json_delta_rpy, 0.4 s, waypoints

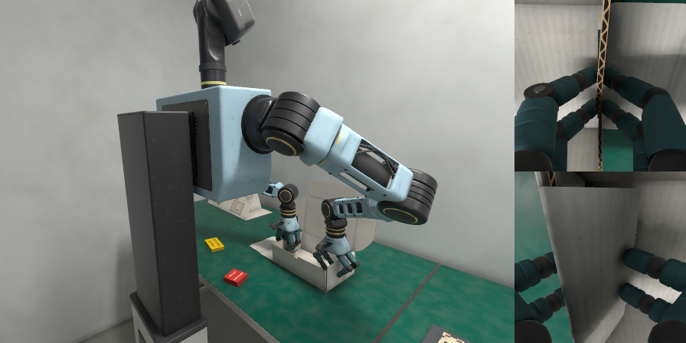R 394 -140 847, 0 -4 -100, 2 100 -4, 35, tips 19 -27 111, 19 25 109, -19 25 109, -19 -27 112. L 402 78 850, 0 -1 -100, 2 100 -1, 0, tips 18 5 130, 19 -7 130, -19 -6 130, -19 6 130. Base. Camera -298 -567 1337, 64 75 -19, 76 -65 -2

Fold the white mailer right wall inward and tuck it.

{"right": {"position": {"x": 1.0, "y": 1.0, "z": 1.1}, "rotation": {"roll": -0.2, "pitch": 0.1, "yaw": 0.0}, "grip": 0.34, "thumb": {"thumb_x": 0.0, "thumb_y": -1.6, "thumb_z": 1.6}, "index": {"index_x": 0.0, "index_y": 3.1, "index_z": 2.2}, "middle": {"middle_x": 0.0, "middle_y": 1.7, "middle_z": 0.9}, "ring": {"ring_x": 0.0, "ring_y": 0.7, "ring_z": 0.4}}, "left": {"position": {"x": -0.1, "y": 1.6, "z": -8.4}, "rotation": {"roll": 0.3, "pitch": -0.3, "yaw": 0.2}, "thumb": {"thumb_x": 0.5, "thumb_y": -22.9, "thumb_z": -13.8}, "index": {"index_x": 0.0, "index_y": 34.1, "index_z": -24.1}, "middle": {"middle_x": 0.0, "middle_y": 33.0, "middle_z": -25.0}, "ring": {"ring_x": 0.0, "ring_y": -32.8, "ring_z": -24.8}}, "base": {"forward": -0.1, "left": 0.0, "turn_left": 0.0}}
